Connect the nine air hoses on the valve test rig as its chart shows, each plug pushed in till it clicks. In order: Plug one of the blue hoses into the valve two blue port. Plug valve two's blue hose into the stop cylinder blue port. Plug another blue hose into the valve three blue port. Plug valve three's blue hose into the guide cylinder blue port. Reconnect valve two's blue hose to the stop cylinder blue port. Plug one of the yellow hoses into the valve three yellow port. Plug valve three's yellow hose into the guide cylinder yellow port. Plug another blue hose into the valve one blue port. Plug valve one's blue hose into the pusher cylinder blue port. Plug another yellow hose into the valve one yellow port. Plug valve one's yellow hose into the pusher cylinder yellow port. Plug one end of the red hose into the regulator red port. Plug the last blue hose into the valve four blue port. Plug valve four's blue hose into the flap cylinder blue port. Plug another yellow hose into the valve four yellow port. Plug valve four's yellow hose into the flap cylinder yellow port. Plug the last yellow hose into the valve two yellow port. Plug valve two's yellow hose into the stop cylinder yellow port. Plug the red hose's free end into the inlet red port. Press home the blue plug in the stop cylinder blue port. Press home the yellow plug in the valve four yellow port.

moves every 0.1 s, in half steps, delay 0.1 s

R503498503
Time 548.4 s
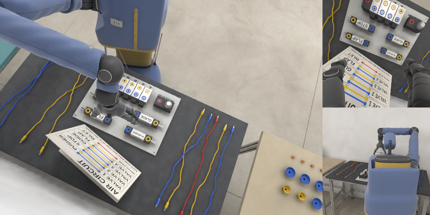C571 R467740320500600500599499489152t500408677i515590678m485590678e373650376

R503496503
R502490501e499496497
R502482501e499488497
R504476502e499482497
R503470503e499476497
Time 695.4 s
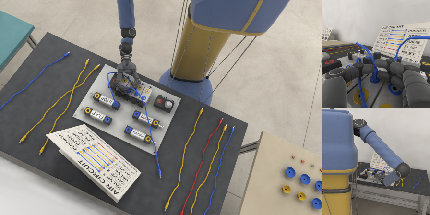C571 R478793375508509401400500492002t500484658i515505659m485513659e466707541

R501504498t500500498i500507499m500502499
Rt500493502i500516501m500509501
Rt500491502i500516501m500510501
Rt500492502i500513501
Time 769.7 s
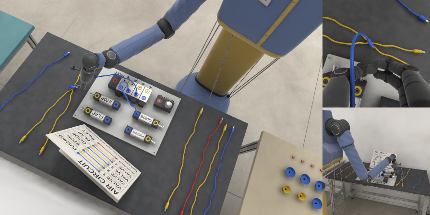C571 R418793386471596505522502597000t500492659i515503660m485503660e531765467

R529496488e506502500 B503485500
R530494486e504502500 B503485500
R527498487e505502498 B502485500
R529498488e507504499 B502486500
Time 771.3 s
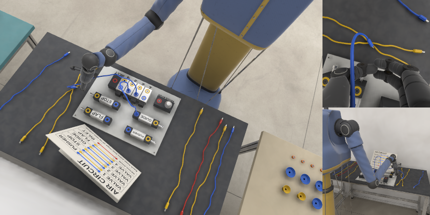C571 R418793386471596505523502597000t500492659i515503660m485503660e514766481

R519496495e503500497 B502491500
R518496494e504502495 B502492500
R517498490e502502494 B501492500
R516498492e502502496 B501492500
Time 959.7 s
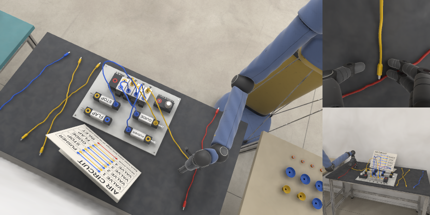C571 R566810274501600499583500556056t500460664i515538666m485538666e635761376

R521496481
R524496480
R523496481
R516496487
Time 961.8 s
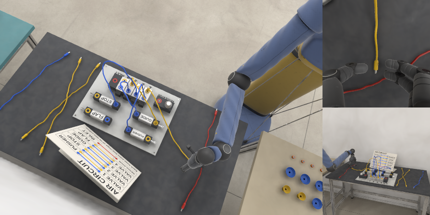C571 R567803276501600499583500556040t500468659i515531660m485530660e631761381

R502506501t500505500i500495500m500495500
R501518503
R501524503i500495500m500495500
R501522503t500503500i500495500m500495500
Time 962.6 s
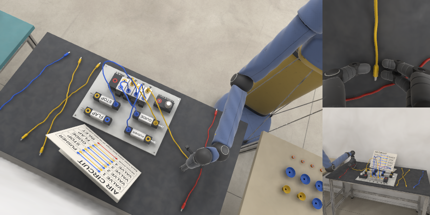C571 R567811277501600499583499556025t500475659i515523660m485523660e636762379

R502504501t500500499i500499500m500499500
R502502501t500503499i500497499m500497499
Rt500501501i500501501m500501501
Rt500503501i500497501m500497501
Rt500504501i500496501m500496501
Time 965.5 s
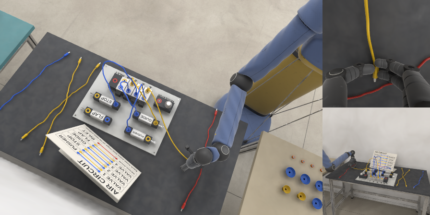C571 R567807277501600499583500556002t500485657i515505660m485513660e633761380

R487446501496484505500t500516491
R487458505491472507500m500485492
R486462507488466508500m500485492
R484464508488464512500t500516490i500485491
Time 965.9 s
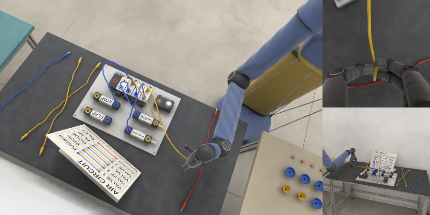C571 R563798277497600494572507569001t500486658i515505660m485513660e633762382

R478464510487466514500
R477466512487468516500m500484492
R475468513487470521500t500517489i500485490
R474470515486472522500
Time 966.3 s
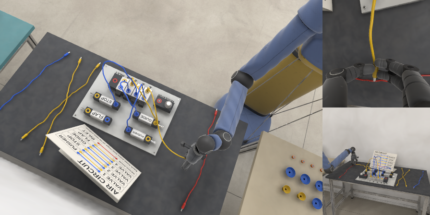C571 R558791279489598483552521583001t500485658i515505661m485512660e640765385

R473470517487472525500
R473472517487476527500
R471472518486480533500
R473476519487484536500
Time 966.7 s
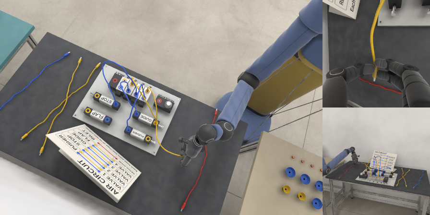C571 R551785282475592470531537588001t500485658i515505661m485512660e653769385

R473478519491490537500
R473480519492494540500e565514516
R473480519494498541500e550514532
R473482517496500542500e533514546
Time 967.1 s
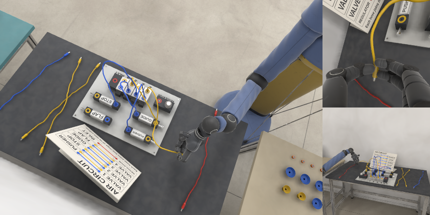C571 R544781286455581463514548587001t500485658i515505662m485512660e666772388

R473484517497504542500e504512562
R474486515500506541500e486508568
R472488514503510540500e472504562
R474490515503512538500e470500546
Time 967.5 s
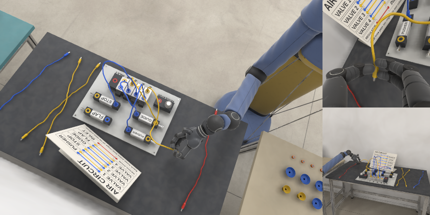C571 R537778290432565465503550587001t500485658i515505662m485512660e663774401

R475492513508512538500
R474490515510514537500
R472492514513516536500
R471494516514516534500
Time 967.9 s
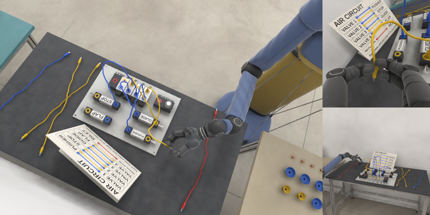C571 R530776293415547476499544590001t500485658i515505662m485512660e659773404

R470494515516518533500
R469496517519518532500e474492469
R467498516521520528500e470490463
R464498518521520526500
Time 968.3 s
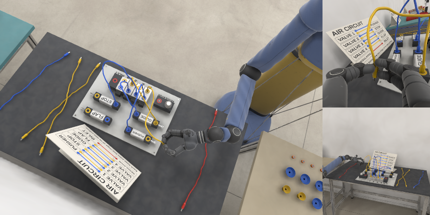C571 R523776297405529492502532595001t500485658i515505662m485512660e654772399

R464500518524520525500
R464504519525520523500
R462508523526522522500
R459512524524520521500e491482433
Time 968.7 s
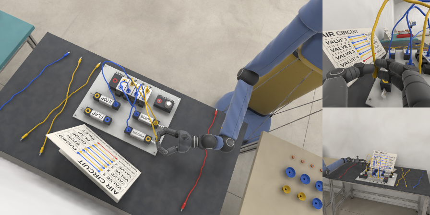C571 R514777302401513510512516598001t500485658i515505662m485512660e649769390

R459524526518514514500e495486450
R462534528510508507500
R470534524
R482530516
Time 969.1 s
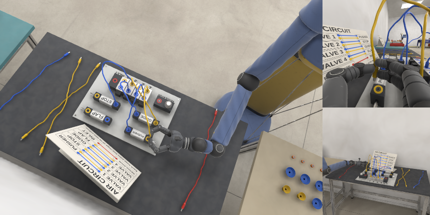C571 R506783307402504518518508598001t500485658i515505662m485512660e647767384

R494518508
hold
hold
hold
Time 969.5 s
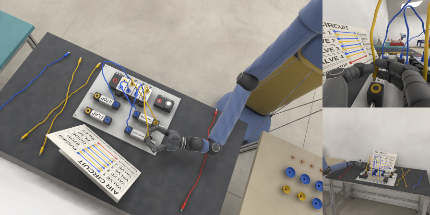C571 R505785308402505518518508598001t500485658i515505662m485512660e647767384

R502496501
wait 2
R504500500507500499500
R507506499513500495500
R509508499516500494500
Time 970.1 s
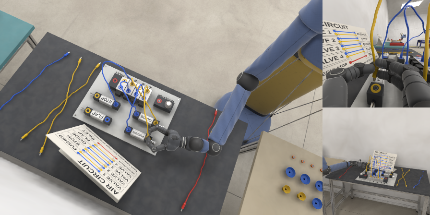C571 R505786308402505518518505598001t500485658i515505662m485512660e647767384

R509508499515500495500
R506508500510500498500
R503510499
R503510499
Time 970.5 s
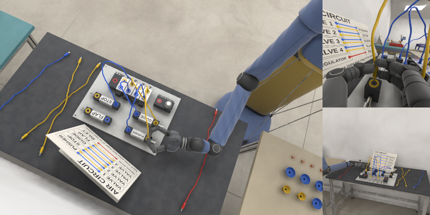C571 R506789308402507518518496598001t500485658i515505662m485512660e647767383

R503508499
R504508502
R502512501
R499516502
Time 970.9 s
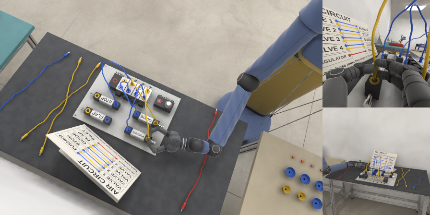C571 R506791308402507518518496598001t500485658i515505662m485512660e647767383

R499520502
R501520503e490498498
R501524503e490498498
R499522502e495500496
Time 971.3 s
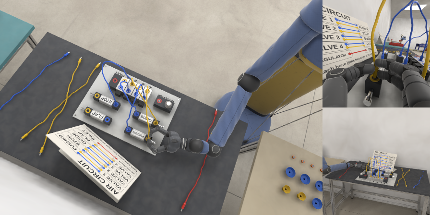C571 R506793308402507518518496598001t500485658i515505662m485512660e647767382

hold
hold
hold
R499508502
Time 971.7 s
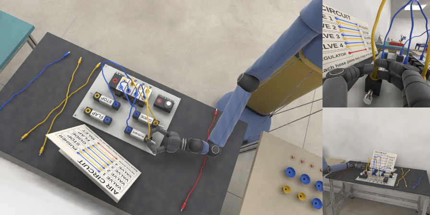C571 R506793308402507518518496598001t500485658i515506662m485513660e647767382

R499502502
R499498502
R499494502
hold
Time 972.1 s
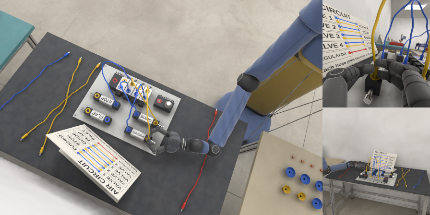C571 R506793308402507518518496598001t500485658i515506662m485512660e647767383

hold
R499500502
R499504502
hold
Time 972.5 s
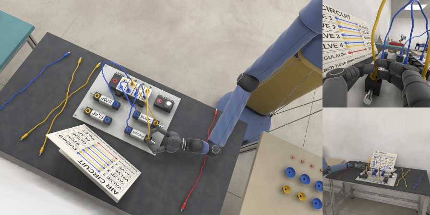C571 R506793308402507518518496598001t500485658i515505662m485512660e647767383

R499502502
Rt500511493i500491492m500490495
Rt500500499i500506497m500501499
Rt500491502i500514498m500509500
Rt500490502i500515498m500510501
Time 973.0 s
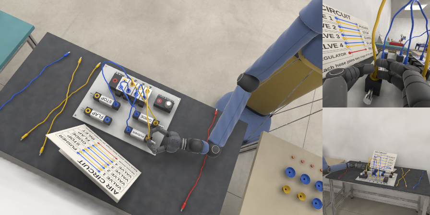C571 R506793308402507518518496598005t500484657i515511662m485513659e647767383

Rt500490502i500513498m500510501
Rt500496500i500506500m500508501
Rt500500499i500501500
R504494500t500500499i500500501m500504500
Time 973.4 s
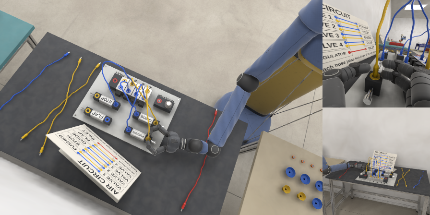C571 R506794308402507518518496598027t500474659i515524660m485525660e647767383

R512488498m500499500
R523482497m500498500
R542476494
R559472490
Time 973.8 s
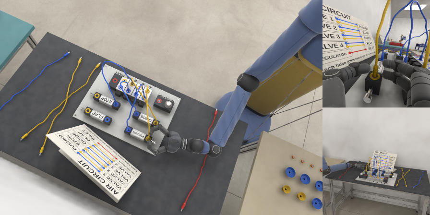C571 R508792308402507518518496598027t500475658i515524660m485525660e650768384

R573464487m500499500e559512494
R575456492t500496500i500505500m500504500e577512487
R556458517t500493500i500507500m500506500e562512509
R528460547502500501500m500506500
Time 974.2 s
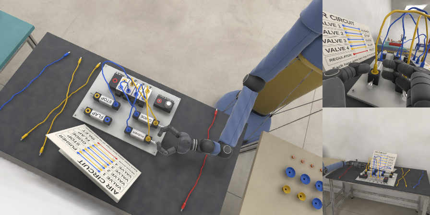C571 R523785306402508518517496598031t500473658i515526660m485526660e663771384

R519466569502492490500t500497500
R526468576502484479500
R538470575503480473500e527518616
R544476566504478469500
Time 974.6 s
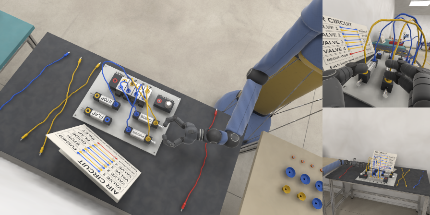C571 R528779319402518511510493599040t500468658i515530660m485530660e669775405

R544484555506476470500
R544490549506476470500
R545492547508476471500e513500582
R546494545510476472500e506496578
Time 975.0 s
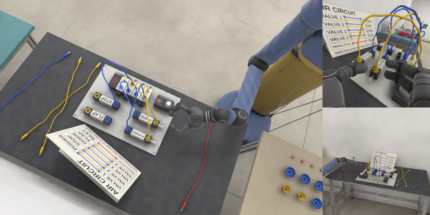C571 R537777330408539496491489599040t500468658i515531660m485531660e674776424

R549498544511476470500e502494577
R548498542511476470500
R546500539510474472500
R550504536512474472500
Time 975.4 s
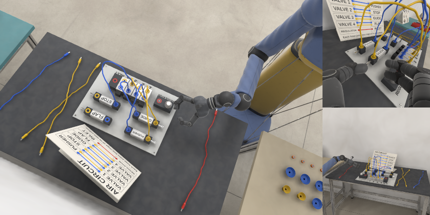C571 R547777339420558484471486595040t500468658i515531660m485531660e676774439

R550506536514474471500
R548506529514474471500
R548506529514474471500e548502509
R551508528515474474500e589512459
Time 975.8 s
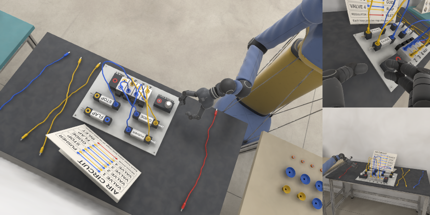C571 R557779345437574476450485586040t500468658i515531660m485531660e677773448

R556510528515472474500e601516425
R555510523515474474500e581516417
R554512521517474475500e539508445
R553516518517474475500e509504473
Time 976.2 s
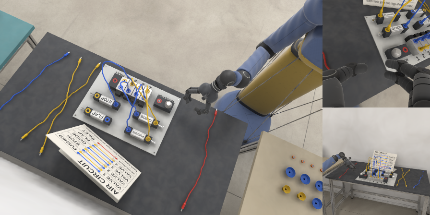C571 R569782351457587475432487572040t500468658i515531660m485531660e692775438

R553518518519476475500e488500497
R554520516521476476500e479500509
R557520513521474476500e472498514
R562522509521474476500e471498512
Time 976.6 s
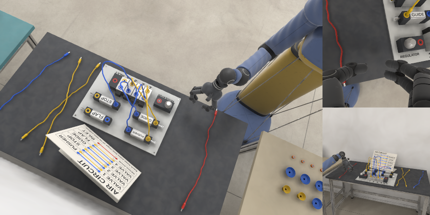C571 R581787355476595482418490557040t500468658i515531660m485531660e689774441

R564526503522474474500
R565530499523476477500
R569534490522478479500
R574538484519480482500
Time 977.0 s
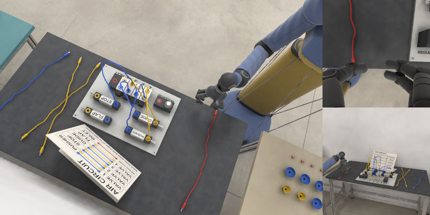C571 R594793356493600494408496540040t500468658i515531660m485531660e684774446

R569540475509488489500
R562536467502496494500
R545528465
R530522469
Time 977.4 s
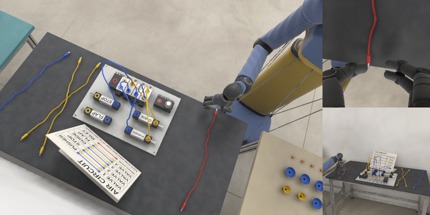C571 R608801351500600501406500533040t500468658i515531660m485531660e685773447

R516512483
hold
hold
hold
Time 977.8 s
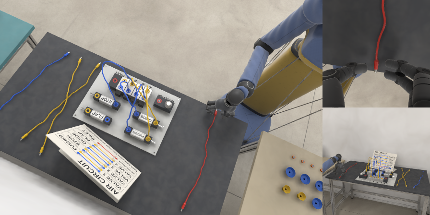C571 R610803348500600501406500533040t500468658i515531660m485531660e686773446

R501508498t500507500i500495500m500495500
R500518496
R500524496i500495500m500495500
R500524496500502500500i500495500m500495500
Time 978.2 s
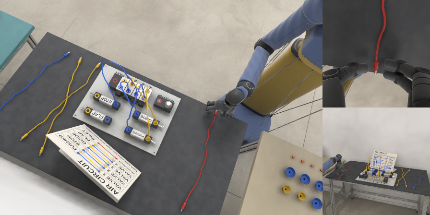C571 R610806347501600500406500533030t500474658i515527660m485527660e687774446

R501522498t500501500
R502518501t500497500i500499500m500499500
R504514502t500501499i500497499m500497499
R503510499t500500499i500499500m500499500
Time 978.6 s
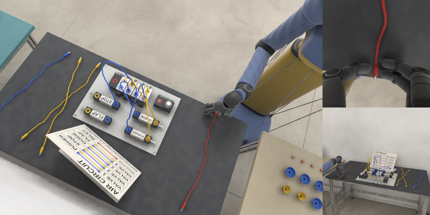C571 R610811347501600501406501534027t500474658i515523660m485523660e689774445

R503506499t500504499i500497499m500497499
R502502501t500501501i500501500m500501500
R502500501
hold
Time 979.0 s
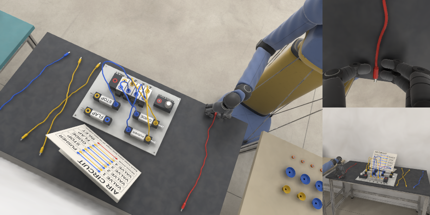C571 R610812347501600500406500534023t500476658i515522659m485522659e689774445

Rt500503501i500497501m500497501
Rt500504501i500496501m500496501
Rt500504500m500496500
Rt500504500i500495500m500495500
Rt500503500i500495500m500495500
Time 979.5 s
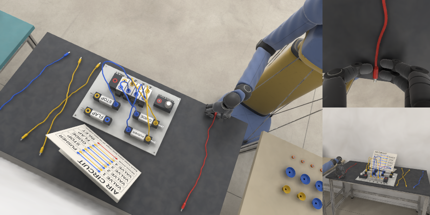C571 R610812347500600500406500534014t500481659i515518660m485518660e689774445

Rt500503500i500495500m500495500
Rt500503500i500495500m500495500
Rt500498500i500495500m500501500
Rt500498500i500495500
